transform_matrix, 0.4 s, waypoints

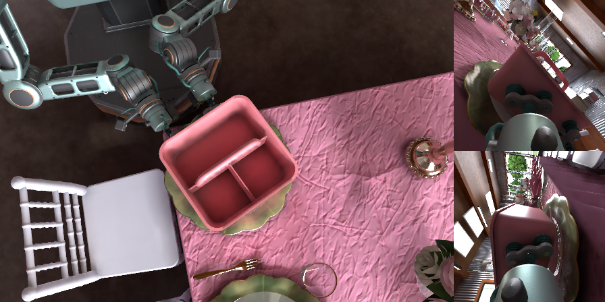R 503 90 631, 91 42 -2, 13 -32 -94, 0. L 453 202 643, 94 34 -1, 29 -78 55, 0. Camera 732 165 1582, -20 4 -98, 20 98 0
right matrix: 0.401 0.130 0.907 0.503 -0.849 -0.321 0.421 0.090 0.345 -0.938 -0.018 0.631; gripper: 0.000
left matrix: -0.181 0.287 0.941 0.453 0.523 -0.782 0.340 0.202 0.833 0.553 -0.008 0.643; gripper: 0.000

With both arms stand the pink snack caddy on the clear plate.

right matrix: 0.407 0.129 0.904 0.502 -0.849 -0.313 0.426 0.090 0.338 -0.941 -0.018 0.619
left matrix: -0.182 0.276 0.944 0.455 0.536 -0.777 0.330 0.201 0.824 0.566 -0.007 0.632
